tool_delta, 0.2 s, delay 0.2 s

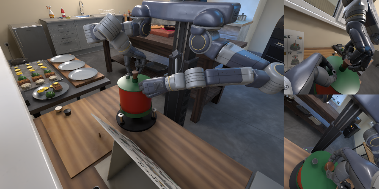R -36 298 629, 1 100 0, 75 -1 67, 26, tips 15 26 124, 24 67 125, 6 67 125, -10 40 61, -21 39 55. L 3 339 582, -39 50 77, 89 0 45, 5, tips 16 -31 124, 16 -57 126, 7 -45 63, -10 -43 56, -22 -42 51. Base. Camera 582, 0 56 83, 100 0 0

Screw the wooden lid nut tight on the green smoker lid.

R500500501502500539485t502511497i499493498m500492497r500501496l500501497 L499500500500500500495t500485495i502515494m500500500r500500500l500500500 B500500500
